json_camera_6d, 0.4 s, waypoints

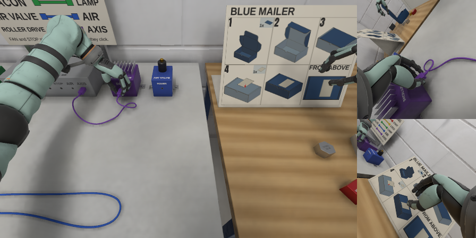R 350 -102 384, -21 25 94, -38 -91 16, 21, tips 13 23 104, 18 57 106, 4 56 105. L -200 -95 567, 0 65 76, -99 -7 7, 10, tips 15 -29 104, 23 -50 105, 3 -51 106. Base. Head 0 34. Camera 410, 0 -66 -75
{"right": {"position": [0.350, -0.102, 0.384], "rotation": [-0.902, 0.324, -0.287, -0.379, -0.912, 0.160], "gripper": 0.021, "thumb": [0.013, 0.023, 0.104], "index": [0.018, 0.057, 0.106], "middle": [0.004, 0.056, 0.105]}, "left": {"position": [-0.200, -0.095, 0.567], "rotation": [-0.100, 0.760, -0.642, -0.995, -0.074, 0.068], "gripper": 0.010, "thumb": [0.015, -0.029, 0.104], "index": [0.023, -0.050, 0.105], "middle": [0.003, -0.051, 0.106]}, "base": [0.000, 0.000, 0.000], "head": [0.000, 0.602]}

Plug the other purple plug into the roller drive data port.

{"right": {"position": [0.350, -0.102, 0.384], "rotation": [-0.902, 0.324, -0.287, -0.379, -0.912, 0.160], "gripper": 0.022, "thumb": [0.013, 0.023, 0.104], "index": [0.018, 0.057, 0.106], "middle": [0.003, 0.057, 0.105]}, "left": {"position": [-0.201, -0.101, 0.572], "rotation": [-0.100, 0.760, -0.642, -0.995, -0.074, 0.067], "gripper": 0.000, "thumb": [0.017, -0.060, 0.088], "index": [0.016, -0.033, 0.097], "middle": [0.004, -0.038, 0.099]}, "base": [0.000, 0.000, 0.000], "head": [0.000, 0.600]}
